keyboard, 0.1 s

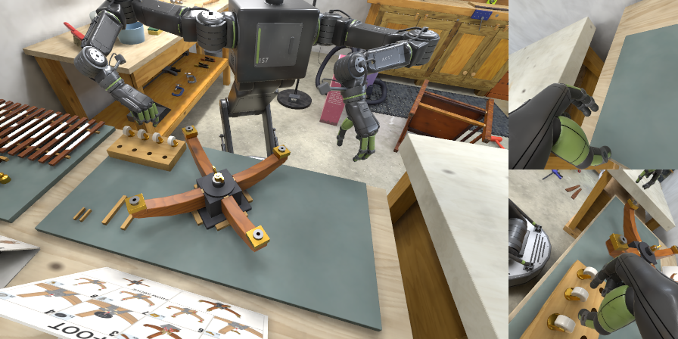R -332 498 680, 1 100 0, 99 -1 -16, 22, tips 15 21 124, 15 72 125, 6 43 75, -10 40 66, -22 39 59. L 311 442 529, 0 100 0, -51 0 86, 56, tips 15 -12 125, 24 -82 125, 7 -83 125, -10 -40 66, -21 -39 59. Base. Camera 1385, 5 72 69, 100 -7 0

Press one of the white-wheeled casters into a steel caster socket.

R> a11 f6 w3 e1 x1
